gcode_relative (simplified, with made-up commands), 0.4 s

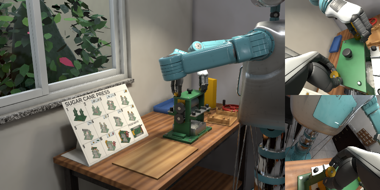R 395 -75 232, 0 0 -100, -66 75 0, 36, tips 15 21 124, 21 72 125, 4 72 125. L 460 77 233, 0 -1 -100, -72 70 0, 19, tips 23 -30 124, 21 -64 124, 4 -63 124. Base. Camera -342 1433 647, 58 -77 -26, -80 -60 -2

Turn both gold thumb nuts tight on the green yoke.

T1 G91 G1 X0.0 Y0.0 Z0.0 A0.0 B0.0 C0.0 S35.8
T2 G91 G1 X-2.6 Y-1.1 Z-0.1 A0.0 B0.3 C0.4 S4.2
T2 M100 (thumb) -2.8 0.8 0.0
